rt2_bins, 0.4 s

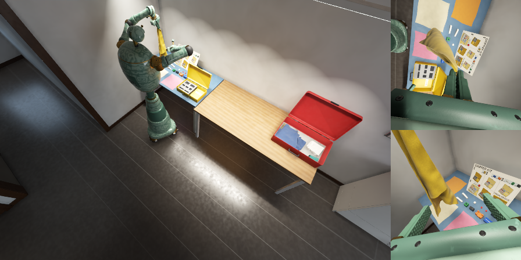R 466 -19 557, 55 66 -51, 76 -65 0, 110. L 514 185 721, 34 -2 -94, 94 0 34, 3. Base. Camera -894 -1281 1720, 43 29 -86, 56 -83 1

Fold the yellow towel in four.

0 128 128 128 128 128 128 1 128 128 128 128 128 128 253 93 86 123
